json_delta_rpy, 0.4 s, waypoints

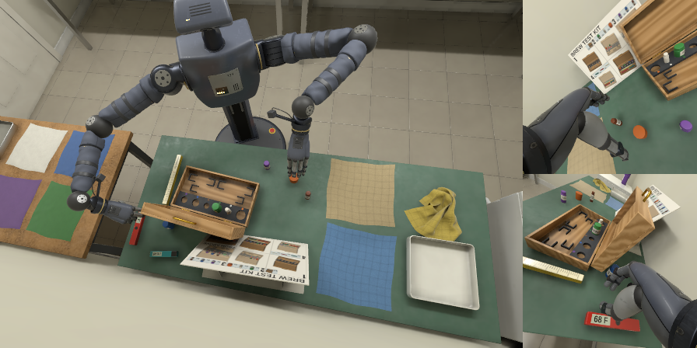R 486 -502 908, -15 11 -98, 59 81 0, 28, tips 15 25 124, 24 69 125, 7 68 125, -10 40 66, -21 39 60. L 499 173 1023, 0 0 -100, -91 40 0, 96, tips 15 12 123, 21 -106 124, 4 -106 125, -13 -107 122, -28 -104 102. Base. Camera 887 46 1960, -36 0 -93, 24 97 -10

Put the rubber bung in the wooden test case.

{"right": {"position": {"x": 32.6, "y": -0.8, "z": -19.6}, "rotation": {"roll": 0.3, "pitch": 1.0, "yaw": 5.2}, "grip": 0.30, "thumb": {"thumb_x": -0.1, "thumb_y": 0.1, "thumb_z": 0.0}, "index": {"index_x": 0.0, "index_y": 0.1, "index_z": 0.0}, "middle": {"middle_x": 0.0, "middle_y": 0.1, "middle_z": 0.0}, "ring": {"ring_x": 0.0, "ring_y": -0.1, "ring_z": -0.4}, "little": {"little_x": 0.2, "little_y": 0.0, "little_z": 0.1}}, "left": {"position": {"x": -0.2, "y": 0.3, "z": 0.0}}}
